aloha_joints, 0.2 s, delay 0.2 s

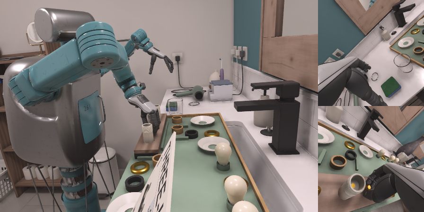R joints 123 20 -114 128 76 -95 145, 423 -120 68, 0 0 -100, 77 -64 0, 14, tips 15 31 124, 25 61 125, 6 60 125. L joints 124 81 -82 129 -95 87 -132, 428 333 226, 0 0 -100, -100 0 0, 96, tips 15 12 123, 21 -106 124, 4 -106 125. Torso joints 253. Base. Camera 567 -836 368, -14 95 -28, 99 11 -9
[2.159, 1.421, -1.433, 2.254, -1.655, 1.522, -2.309, 1.00, 0.015, 0.012, 0.123, 0.021, -0.106, 0.124, 0.004, -0.106, 0.125, 2.144, 0.349, -1.994, 2.230, 1.330, -1.651, 2.535, 0.15, 0.015, 0.031, 0.124, 0.025, 0.061, 0.125, 0.006, 0.060, 0.125, 0.253, 0.000, 0.000, 0.000]

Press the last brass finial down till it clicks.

[2.159, 1.421, -1.433, 2.253, -1.655, 1.522, -2.309, 1.00, 0.015, 0.012, 0.123, 0.021, -0.106, 0.124, 0.004, -0.106, 0.125, 2.174, 0.346, -1.985, 2.225, 1.366, -1.649, 2.528, 0.20, 0.015, 0.030, 0.124, 0.025, 0.064, 0.125, 0.006, 0.064, 0.125, 0.253, 0.000, 0.000, 0.000]
